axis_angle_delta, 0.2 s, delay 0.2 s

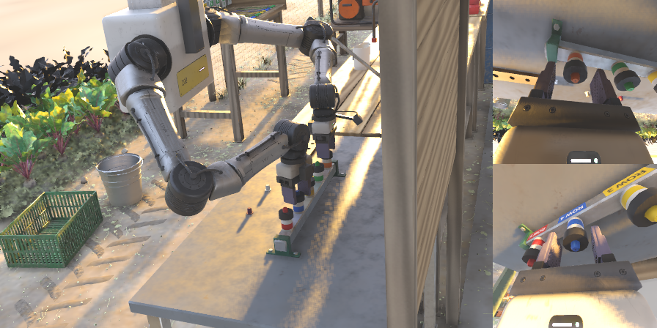R 422 -164 101, 0 0 -100, 39 92 0, 51. L 437 122 109, 0 0 -100, -2 -100 0, 60. Camera 855 -1532 837, -35 85 -40, 94 33 -12

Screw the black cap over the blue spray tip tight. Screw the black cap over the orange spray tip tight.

right position: 0.0 0.1 0.0; rotation: 0.00 0.01 1.00 51.4
left position: -2.1 0.1 3.0; rotation: 0.01 0.00 1.00 35.5
